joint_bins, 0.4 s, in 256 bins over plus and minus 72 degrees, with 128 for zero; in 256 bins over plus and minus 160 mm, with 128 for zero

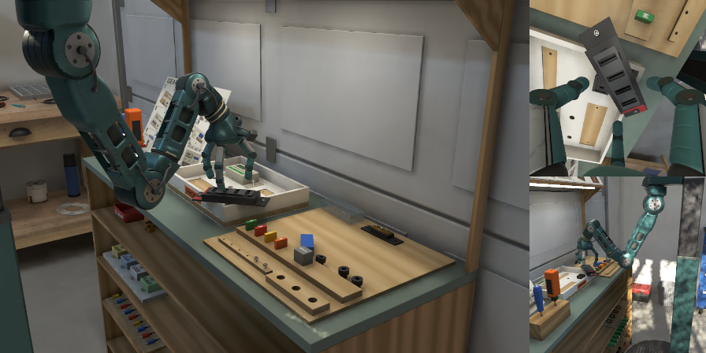R joints -18 20 125 -23 -108 -162, 463 74 956, 1 -3 -100, -97 26 -2, 95, tips 0 -56 152, 49 28 153, -48 28 152. Torso joints 666. Base. Camera -194 -1018 1389, 55 77 -32, 81 -58 -1

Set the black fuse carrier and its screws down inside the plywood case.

131 129 125 130 129 131 165 128 128 128 128 128 128 128 128 128 128 128 128 128
